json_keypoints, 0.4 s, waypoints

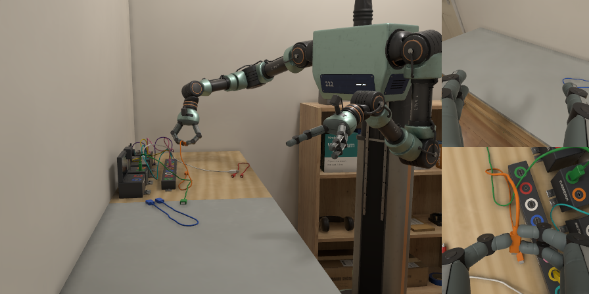R 483 -496 936, 34 28 -90, 71 -71 5, 6, tips 0 -13 129, 12 10 130, -12 11 130. L 532 235 1035, 91 0 -41, 0 -100 0, 126, tips 0 75 145, 12 -74 147, -12 -74 147. Base. Camera 1351 1014 1228, -56 -81 -17, -82 57 -1
{"right": {"points": [441.4, -529.5, 1043.5, 473.6, -487.3, 935.1, 491.9, -505.6, 936.5], "thumb": [0.0, -12.5, 128.8], "index": [11.5, 10.2, 129.9], "middle": [-11.5, 11.0, 130.3]}, "left": {"points": [422.8, 235.0, 1084.5, 532.1, 162.0, 1035.0, 531.9, 308.1, 1034.7], "thumb": [0.0, 75.1, 145.5], "index": [11.5, -74.1, 146.5], "middle": [-11.5, -74.1, 146.5]}, "base": [0.0, 0.0, 0.000]}

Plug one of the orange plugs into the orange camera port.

{"right": {"points": [467.2, -541.9, 1024.3, 541.6, -497.6, 940.7, 552.3, -514.3, 943.7], "thumb": [0.0, 7.5, 113.8], "index": [11.5, -5.4, 120.3], "middle": [-11.5, -7.0, 119.3]}, "left": {"points": [422.8, 235.0, 1084.6, 532.1, 162.0, 1035.1, 532.0, 308.1, 1034.9]}, "base": [0.1, -0.3, 0.000]}
